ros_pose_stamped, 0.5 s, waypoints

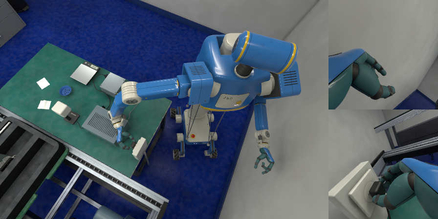R 285 -585 146, 46 78 -43, 87 -50 2, 29, tips 14 24 124, 21 68 125, 4 69 125. L 482 193 198, 69 -70 -20, -72 -64 -25, 19, tips 15 -23 125, 15 -70 125, 7 -43 74. Base. Camera 532 -442 1297, -39 6 -92, 5 100 5
right_pose: {position: {x: 0.2846, y: -0.5854, z: 0.1456}, orientation: {x: -0.729, y: -0.426, z: -0.468, w: 0.261}}
right_gripper: {position: 0.0293}
right_thumb: {thumb_x: 0.0142, thumb_y: 0.0241, thumb_z: 0.1241}
right_index: {index_x: 0.0208, index_y: 0.0682, index_z: 0.1252}
right_middle: {middle_x: 0.0037, middle_y: 0.0686, middle_z: 0.1251}
left_pose: {position: {x: 0.4817, y: 0.1933, z: 0.1980}, orientation: {x: 0.672, y: -0.388, z: 0.609, w: 0.166}}
left_gripper: {position: 0.0192}
left_thumb: {thumb_x: 0.0154, thumb_y: -0.0226, thumb_z: 0.1248}
left_index: {index_x: 0.0153, index_y: -0.0704, index_z: 0.1255}
left_middle: {middle_x: 0.0066, middle_y: -0.0432, middle_z: 0.0745}
base: {forward: 0.0000, left: 0.0000, turn_left: 0.000}

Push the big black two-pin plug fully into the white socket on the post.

right_pose: {position: {x: 0.2947, y: -0.5678, z: 0.1447}, orientation: {x: -0.728, y: -0.426, z: -0.468, w: 0.262}}
right_gripper: {position: 0.0147}
right_thumb: {thumb_x: 0.0184, thumb_y: 0.0641, thumb_z: 0.1070}
right_index: {index_x: 0.0200, index_y: 0.0402, index_z: 0.1142}
right_middle: {middle_x: 0.0044, middle_y: 0.0527, middle_z: 0.1191}
left_pose: {position: {x: 0.4825, y: 0.1942, z: 0.1973}, orientation: {x: 0.672, y: -0.387, z: 0.608, w: 0.167}}
left_gripper: {position: 0.0194}
left_thumb: {thumb_x: 0.0158, thumb_y: -0.0227, thumb_z: 0.1248}
left_index: {index_x: 0.0156, index_y: -0.0704, index_z: 0.1255}
left_middle: {middle_x: 0.0066, middle_y: -0.0432, middle_z: 0.0746}
base: {forward: -0.0001, left: 0.0001, turn_left: 0.000}
